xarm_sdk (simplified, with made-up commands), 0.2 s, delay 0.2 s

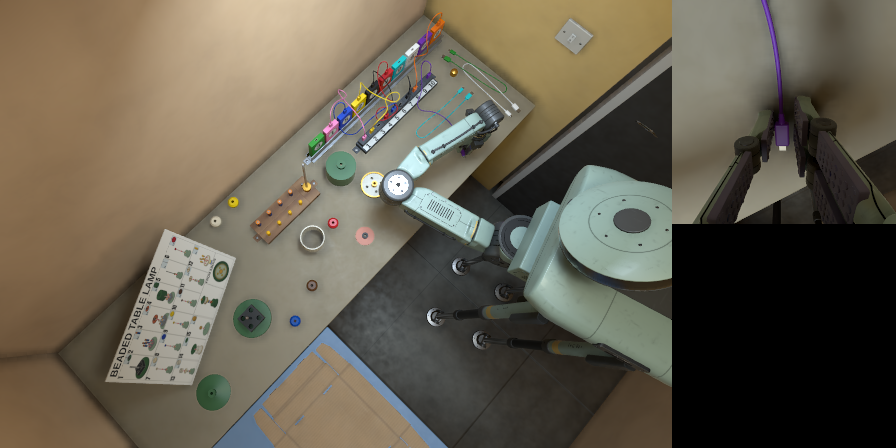R 450 -323 18, 0 0 -100, -78 -63 0, 18. Base. Camera 563 445 1440, 10 -21 -97, -87 -49 1
arm.set_servo_cartesian([450.0, -322.6, 18.0, -179.9, -0.1, -51.0])
arm.set_gripper_position(127)
base.move(0.0, 0.0, 0.0)

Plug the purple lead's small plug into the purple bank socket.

arm.set_servo_cartesian([452.9, -325.7, 16.0, -180.1, -0.2, -50.9])
arm.set_gripper_position(123)
base.move(0.0, 0.1, 0.0)
